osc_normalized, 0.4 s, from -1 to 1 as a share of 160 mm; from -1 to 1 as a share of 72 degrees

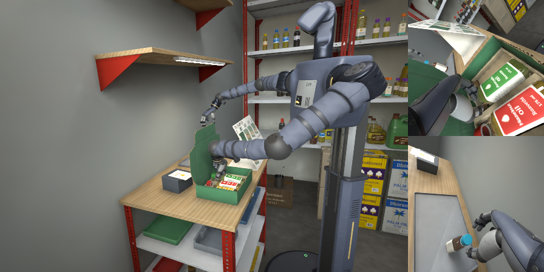R 417 -683 213, 0 1 -100, 98 18 0, 46, tips 15 17 125, 24 77 126, 6 77 126, -10 40 66, -21 39 60. L 463 -176 43, 20 -14 -97, 57 82 0, 16, tips 15 -29 124, 23 -61 125, 7 -61 126, -11 -43 56, -22 -42 51. Base. Camera 685 857 536, -14 -96 -25, -99 16 -5

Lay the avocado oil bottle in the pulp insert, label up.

[0.000, -0.003, -0.039, 0.002, -0.001, -0.004, 0.04, 0.000, 0.000, 0.000, 0.000, 0.000, 0.000, 0.000, 0.000, 0.000, 0.000, 0.000, 0.000, 0.000, 0.000, 0.000, 0.003, 0.001, -0.013, 0.001, 0.003, 0.000, 0.97, 0.000, 0.000, 0.000, 0.000, 0.000, 0.000, 0.000, 0.006, -0.002, 0.000, 0.000, 0.000, 0.000, 0.000, 0.000, 0.000, 0.000, 0.000]
